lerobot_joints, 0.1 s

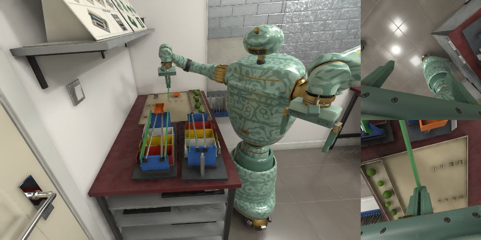R joints 112 89 -70 114 -146 157 -96, 366 -461 233, 0 -1 -100, 82 -57 1, 3. L joints 13 138 8 123 160 -84 53, 384 331 249, 1 0 -100, 0 -100 0, 110. Torso joints 237. Base. Camera 936 457 592, -50 -71 -50, -80 60 -6
{"right_j1.pos": 111.6, "right_j2.pos": 89.4, "right_j3.pos": -70.2, "right_j4.pos": 114.2, "right_j5.pos": -146.1, "right_j6.pos": 157.5, "right_j7.pos": -96.0, "right_grip.pos": 3, "left_j1.pos": 12.5, "left_j2.pos": 138.4, "left_j3.pos": 8.3, "left_j4.pos": 122.6, "left_j5.pos": 160.0, "left_j6.pos": -84.0, "left_j7.pos": 52.6, "left_grip.pos": 100, "t1.pos": 236.8, "forward.pos": 0.0, "left.pos": 0.0, "turn_left.pos": 0.0}

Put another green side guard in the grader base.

{"right_j1.pos": 107.0, "right_j2.pos": 85.5, "right_j3.pos": -68.8, "right_j4.pos": 121.3, "right_j5.pos": -134.0, "right_j6.pos": 146.2, "right_j7.pos": -75.3, "right_grip.pos": 0, "left_j1.pos": 12.5, "left_j2.pos": 138.4, "left_j3.pos": 8.3, "left_j4.pos": 122.6, "left_j5.pos": 160.1, "left_j6.pos": -84.0, "left_j7.pos": 52.6, "left_grip.pos": 100, "t1.pos": 236.8, "forward.pos": 0.1, "left.pos": 0.1, "turn_left.pos": 0.0}
